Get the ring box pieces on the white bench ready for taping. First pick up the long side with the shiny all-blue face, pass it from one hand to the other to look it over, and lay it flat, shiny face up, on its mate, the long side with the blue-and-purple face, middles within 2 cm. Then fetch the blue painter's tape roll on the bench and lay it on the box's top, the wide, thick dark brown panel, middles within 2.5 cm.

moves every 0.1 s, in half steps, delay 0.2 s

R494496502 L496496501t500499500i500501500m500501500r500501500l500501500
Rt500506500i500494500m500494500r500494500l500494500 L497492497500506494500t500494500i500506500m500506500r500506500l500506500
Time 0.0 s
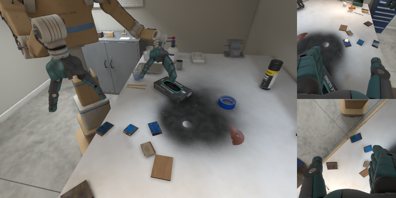C537 R425592384500600500584500555156t500404681i543593684m514593684r486593684l457593684e366555437 L511615463491560421400492505156t500597680i543407683m514407683r486407683l457407683e473583587

R497496503499498498500t500511500i500489500m500489500r500489500l500489500 L494486489499514484500t500488500i500512500m500512500r500512500l500512500
R499498503500494494500t500511500i500489500m500489500r500489500l500489500 L492476482496524474500t500488500i500512500m500512500r500512500l500512500
R499498503500494494500t500510499i500489500m500489500r500489500l500489500 L490470476495534466500t500489500i500511500m500511500r500511500l500511500
R499496504500492494500t500509499i500489500m500489500r500489500l500489500 L489466474495540460500t500490499i500511500m500511500r500511500l500511500
R500494506499490492500t500510499i500489499m500489499r500489499l500489499 L489464474494540458500t500490500i500511500m500511500r500511500l500511500
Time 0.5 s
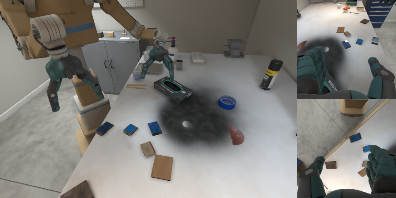C537 R425592384503600500582498557142t500414681i543582684m514582684r486582684l457582684e365556437 L510613460489560421402506519141t500586681i543419684m514419684r486419684l457419684e474583585

R500494506499490490500t500510499i500490499m500490499r500490499l500490499 L489464474493540458500t500490500i500511500m500511500r500511500l500511500
R500494506498488488500t500510500i500489500m500489500r500489500l500489500 L487464475493540460500t500490500i500511500m500511500r500511500l500511500
R500494506498486488500t500511500i500488500m500488500r500488500l500488500 L488464477493540460500t500490500i500511500m500511500r500511500l500511500
R500492506498486488500t500511500i500488500m500488500r500488500l500488500 L488462477491542459500t500490500i500511500m500511500r500511500l500511500
R501492508498486488500t500511500i500488500m500488500r500488500l500488500 L488462477491542459500t500490500i500509500m500509500r500509500l500509500
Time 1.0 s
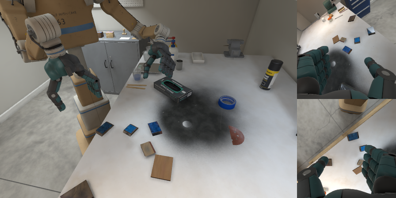C537 R427591385511599499576492565113t500427681i543566684m514566684r486566684l457566684e362560437 L507604453482561423427544552112t500573681i543435684m514435684r486435684l457435684e478581576

R501492508496486489500t500511500i500488500m500488500r500488500l500488500 L487462479491540459500t500490500i500504500m500504500r500504500l500504500
R499492509496486489500t500511500i500488500m500488500r500488500l500488500 L487462479489540459500t500501500i500500499m500500499r500500499l500500499
R497492511498486488500t500511500i500488500m500488500r500488500l500488500 L486462482489540461500t500494500i500504500m500504500r500504500l500504500
R497490511496486489500t500511500i500488500m500488500r500488500l500488500 L486460482489540461500t500499500i500502500m500502500r500502500l500502500
R497490511496486489500t500511500i500488500m500488500r500488500l500488500 L486460482487542460500t500497499
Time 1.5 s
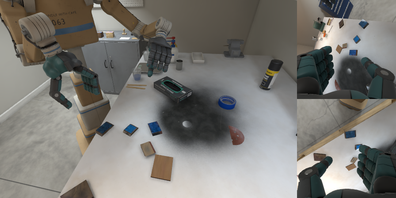C537 R428590387522597498565487575081t500441681i543548684m514548684r486548684l457548684e359565438 L505595447476562425474570567094t500563681i543443683m514443683r486443683l457443683e482578567

R497490511496486489500t500512500i500495500m500495500r500495500l500495500 L486460482487542460500t500497499
R497490511496486489500t500512500i500495500m500495500r500495500l500495500 L486460482487540462500t500497500
R498488513496486489500t500512500i500497500m500497500r500497500l500497500 L484460484487540462500t500494500i500503500m500503500r500503500l500503500
R496488514494486489500t500503499 L485460486487542462500t500485500i500507500m500507500r500507500l500507500
R494488515494484489500t500511497i500493499m500493499r500493499l500493499 L485460488486542463500t500497500i500501500m500501500r500501500l500501500
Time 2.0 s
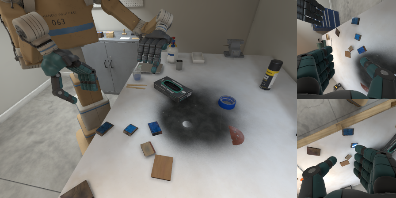C537 R428588390533594498552484584055t500455681i543536684m514536684r486536684l457536684e354569439 L502585441471564429528577557088t500559680i543445684m514445684r486445684l457445684e485574558

R494486515494484489500t500504500i500499500m500499500r500499500l500499500 L483460487484542463500t500502500i500498500m500498500r500498500l500498500
R494488515494486489500t500509498i500497499m500497499r500497499l500497499 L484460489483542461500t500505500
R495488516494486489500t500501501i500502500m500502500r500502500l500502500 L484458489485542461500
R493486517494486489500 L484458490486542463500
R493486517494486489500t500498501 L482458491484542465500
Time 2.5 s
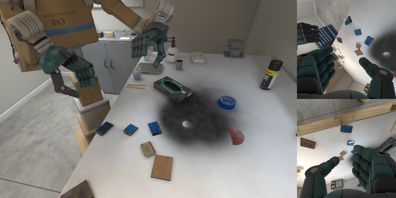C537 R428585394543590498538484591041t500464679i543532683m514532683r486532683l457532683e350574441 L498575438466566433573564525083t500556681i543447684m514447684r486447684l457447684e487569550

R494486519494486489500 L482460491484542465500
R494486519492486490500 L483460493482542464500
R492486520492484490500 L483458493482542464500
R492486521493486492500 L484458495482542466500
R492486521492486490500 L482458496482544466500
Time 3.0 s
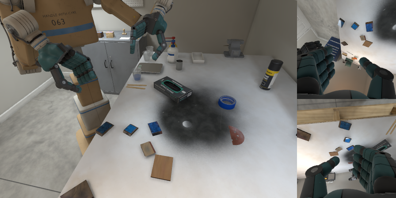C537 R427582398552586498524488596044t500463680i543533683m514533683r486533683l457533683e346578443 L494565435462568437592535482085t500557681i543446684m514446684r486446684l457446684e489564541

R490486522492486490500 L482458496482544466500
R489486523493486492500 L482458496482544466500
R490484522493486492500 L482458497482542466500
R490488520495486491500 L481458500483544468500
R492488520495488491500 L482458502481544468500
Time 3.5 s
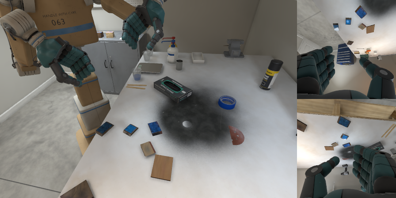C537 R426578404559581499510494599044t500463680i543533683m514533683r486533683l457533683e341581445 L490554433460571442581498441085t500557681i543446684m514446684r486446684l457446684e490557534

R493488517494490494500 L481458500481544468500
R494490515496492495500 L482458502481544468500
R493492511497494497500 L484464501485538473500
R494494508 L488474502489528480500
R496496506499498498500 L490484501492516490500
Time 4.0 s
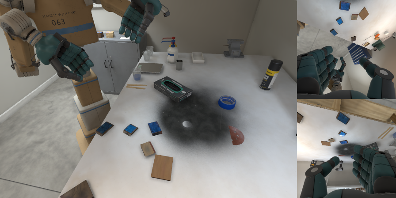C537 R425576409564577501500499600044t500463680i543533683m514533683r486533683l457533683e338584446 L486544433459574447545466417085t500557681i543446684m514446684r486446684l457446684e491550527

R497496503 L494490502
L497496503500500500500
L497496503
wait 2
R494496502
R492494503 L492494503
